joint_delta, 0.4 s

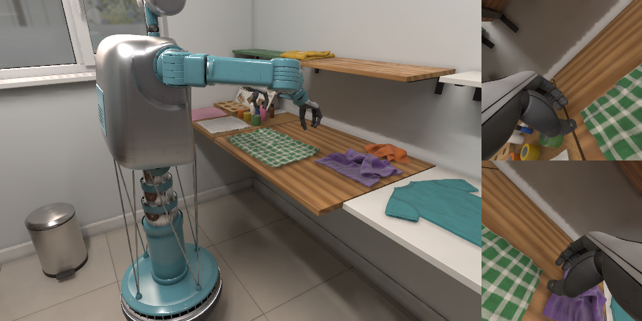R joints 93 34 -103 85 46 -53 72, 636 -175 923, 9 0 -100, 100 0 9, 30, tips 15 24 125, 21 69 125, 4 70 125. L joints 78 38 -81 86 41 -60 58, 635 205 923, 9 0 -100, -100 0 -9, 30, tips 15 -24 124, 21 -69 126, 4 -70 126. Torso joints 313. Base. Camera -229 -1115 1328, 44 80 -41, 87 -50 -2

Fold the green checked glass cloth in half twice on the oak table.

R497493500483507506492501t500500500i500500500m500500500 L500493499483505507492501t500500500i500500500m500500500 B512501500
